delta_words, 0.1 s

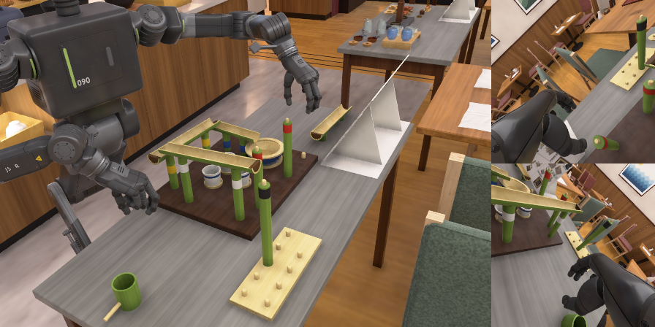R -295 620 794, 0 100 0, 100 0 5, 37, tips 15 21 125, 24 72 126, 6 73 125, -10 41 66, -22 39 59. L 120 528 1114, -2 100 -2, -70 0 72, 61, tips 15 -9 124, 23 -85 125, 6 -85 125, -10 -40 66, -21 -39 60. Base. Camera 801, -3 54 84, 100 6 0

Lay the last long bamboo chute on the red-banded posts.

R right 0t500500500i500500500m500500500r500500500l500500500 L right 41 down 15 away 54 tipnear 1 ccw 3 open 1t500500500i500500500r500500500l500500500 B500500500
